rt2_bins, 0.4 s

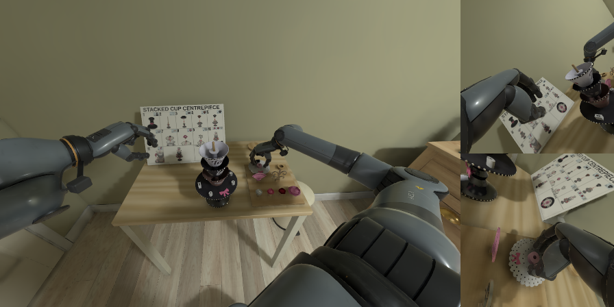R 510 -486 786, 0 0 -100, 87 49 0, 37, tips 16 20 123, 26 74 125, 6 74 125, -13 40 66. L 542 -49 1040, 29 -51 -81, -39 71 -58, 19, tips 17 -29 123, 25 -65 124, 6 -65 124, -13 -40 67. Base. Head -34 39. Camera 121 -48 1303, 65 -44 -62, -56 -83 0

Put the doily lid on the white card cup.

0 127 127 124 128 128 128 156 128 128 128 128 128 128 128 128 128 128 128 128 128 128 128 128 128 128 205 128 128 128 128 128 128 128 128 128 128 128 128 128 128 128 128 128
